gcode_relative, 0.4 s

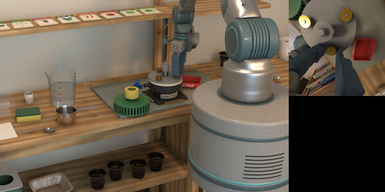R 645 65 123, 0 0 -100, 80 -60 0, 33. Base. Camera -1252 515 867, 90 -14 -41, -15 -99 2

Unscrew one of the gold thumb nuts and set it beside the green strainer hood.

G91 G1 X-1.8 Y2.2 Z-5.6
